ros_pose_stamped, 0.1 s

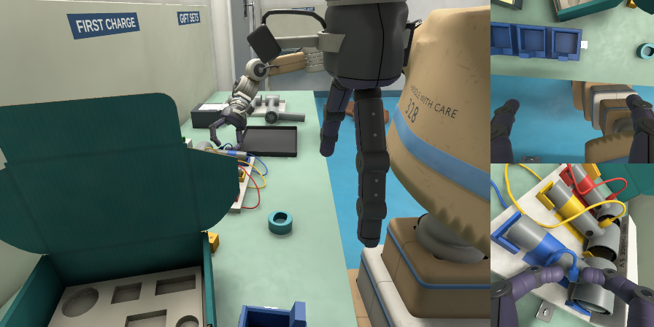R 518 -301 56, 32 75 -58, 71 22 67, 18, tips 0 -17 130, 0 17 130. L 319 239 273, 0 0 -100, 0 -100 0, 126, tips 0 75 146, 0 -74 147. Base. Camera 397 482 419, 6 -88 -47, -100 -4 -5
right_pose: {position: {x: 0.5180, y: -0.3011, z: 0.0562}, orientation: {x: -0.429, y: -0.780, z: -0.454, w: 0.048}}
right_gripper: {position: 0.0181}
right_thumb: {thumb_x: 0.0000, thumb_y: -0.0175, thumb_z: 0.1298}
right_index: {index_x: 0.0000, index_y: 0.0173, index_z: 0.1303}
left_pose: {position: {x: 0.3188, y: 0.2393, z: 0.2731}, orientation: {x: -1.000, y: 0.000, z: 0.001, w: 0.001}}
left_gripper: {position: 0.1261}
left_thumb: {thumb_x: 0.0000, thumb_y: 0.0746, thumb_z: 0.1460}
left_index: {index_x: 0.0000, index_y: -0.0740, index_z: 0.1466}
base: {forward: 0.0000, left: 0.0000, turn_left: 0.000}

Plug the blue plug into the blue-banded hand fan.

right_pose: {position: {x: 0.5178, y: -0.2994, z: 0.0564}, orientation: {x: -0.429, y: -0.779, z: -0.455, w: 0.049}}
right_gripper: {position: 0.0186}
right_thumb: {thumb_x: 0.0000, thumb_y: -0.0175, thumb_z: 0.1296}
right_index: {index_x: 0.0000, index_y: 0.0176, index_z: 0.1303}
left_pose: {position: {x: 0.3187, y: 0.2392, z: 0.2732}, orientation: {x: -1.000, y: 0.000, z: 0.001, w: 0.001}}
base: {forward: -0.0001, left: 0.0002, turn_left: 0.000}
